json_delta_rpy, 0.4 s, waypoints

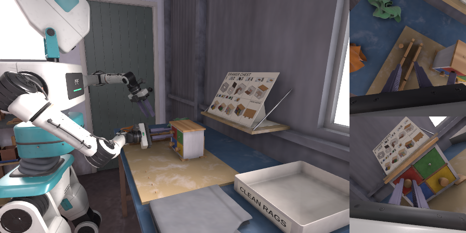R 549 175 118, 98 21 0, 14 -65 -75, 25. L 449 363 182, 45 14 -88, 68 -69 24, 40. Base. Camera 411 -871 448, 15 96 -22, 99 -16 0

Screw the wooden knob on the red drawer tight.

{"right": {"position": {"x": 0.9, "y": 0.4, "z": -0.2}, "rotation": {"roll": 53.6, "pitch": 9.5, "yaw": 4.7}, "grip": 0.15}, "left": {"position": {"x": 0.4, "y": 0.0, "z": -0.7}, "rotation": {"roll": 0.0, "pitch": 0.1, "yaw": 0.0}}, "base": {"forward": 0.0, "left": 0.1, "turn_left": 0.0}}
